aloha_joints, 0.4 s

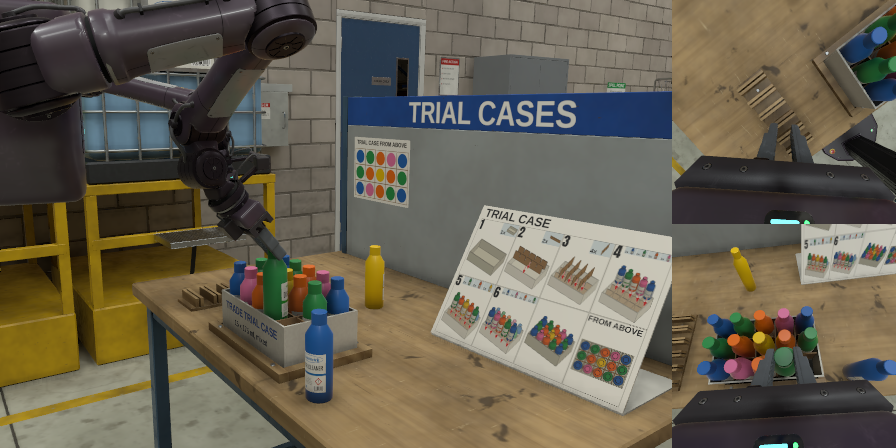R joints 106 13 -120 122 -65 -39 9, 454 -17 1031, 64 9 -77, 14 -99 0, 25. L joints 111 71 -123 103 -64 4 -93, 487 357 1018, 17 -12 -98, -57 -82 0, 18. Torso joints 835. Base. Camera 73 -1027 1290, 44 88 -19, 89 -45 1
[1.936, 1.236, -2.148, 1.796, -1.109, 0.072, -1.626, 0.16, 1.857, 0.223, -2.091, 2.127, -1.140, -0.687, 0.157, 0.23, 0.835, 0.000, 0.000, 0.000]

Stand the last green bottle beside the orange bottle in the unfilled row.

[1.936, 1.237, -2.148, 1.798, -1.109, 0.071, -1.626, 0.16, 1.748, 0.174, -2.207, 2.037, -1.005, -0.800, 0.089, 0.18, 0.836, 0.000, 0.000, 0.000]
